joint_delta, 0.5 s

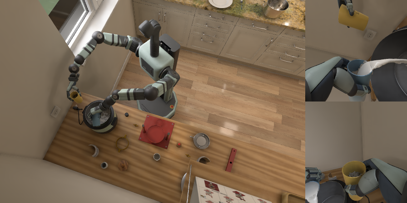R joints 126 33 46 69 7 -26 4, 690 -132 329, 8 81 -59, 100 -10 1, 47, tips 12 12 104, 17 72 107, 3 72 106, -10 71 102. L joints 127 13 55 80 37 9 -57, 680 48 263, 45 16 -88, -79 54 -30, 46, tips 15 -4 104, 17 -62 105, 3 -64 105, -11 -62 102. Torso joints 744. Base. Camera 634 622 1527, -25 -28 -93, -74 67 0

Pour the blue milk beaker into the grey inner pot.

R501500500500500500500485t500532491i500493500m500480495r500496500 L514485455573439611400486t501463492i500524493m500513496r500504499 B500500500
